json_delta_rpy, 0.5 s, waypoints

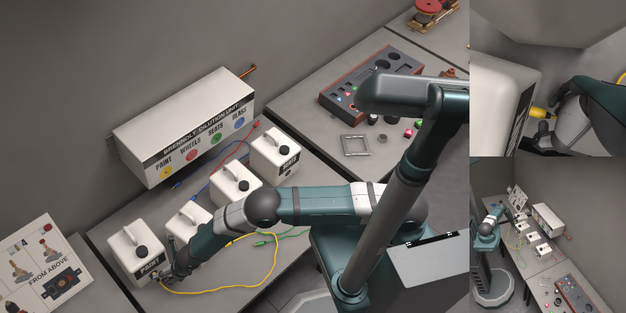R 243 651 46, 7 87 -49, 8 -50 -86, 17, tips 17 25 106, 17 70 108, 6 44 76. Base. Camera -373 544 1469, 59 -16 -79, -25 -97 0

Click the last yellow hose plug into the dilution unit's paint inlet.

{"arm": {"position": {"x": -1.5, "y": -22.2, "z": 21.2}, "rotation": {"roll": 0.0, "pitch": 0.0, "yaw": -0.5}, "thumb": {"thumb_x": -0.5, "thumb_y": -1.0, "thumb_z": -0.2}, "index": {"index_x": -0.5, "index_y": -0.2, "index_z": -0.6}, "middle": {"middle_x": 0.0, "middle_y": 0.0, "middle_z": -2.0}}, "base": {"forward": -0.1, "left": 0.0, "turn_left": 0.0}}
